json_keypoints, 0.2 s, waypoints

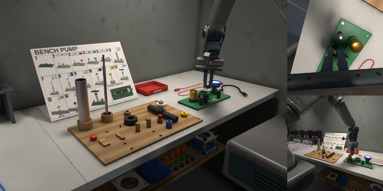R 548 -191 88, 0 0 -100, 83 56 0, 11. Base. Camera -61 591 386, 77 -54 -34, -58 -81 0
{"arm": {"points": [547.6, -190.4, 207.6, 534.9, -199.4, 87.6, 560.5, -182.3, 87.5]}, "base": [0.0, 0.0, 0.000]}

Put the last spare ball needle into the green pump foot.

{"arm": {"points": [547.3, -189.5, 201.6, 535.8, -197.6, 81.6, 558.8, -182.1, 81.6]}}
